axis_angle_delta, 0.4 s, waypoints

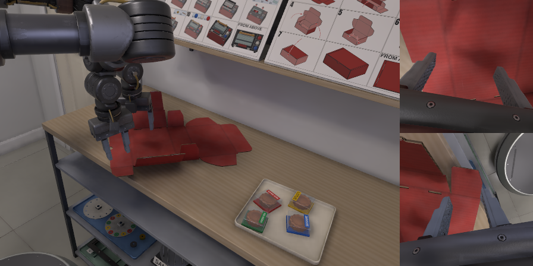R 423 -83 890, 11 -1 -99, -98 -16 -11, 45. L 528 70 871, 10 0 -99, 87 -49 9, 87. Base. Camera 269 -829 1417, 42 74 -52, 89 -46 7

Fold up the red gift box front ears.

right position: -0.3 -1.3 -1.8; rotation: -0.10 -0.31 0.95 27.1
left position: -3.3 7.0 1.0; rotation: 0.06 -0.25 -0.97 29.7; gripper: 4.5
base: 0.0 0.0 0.0
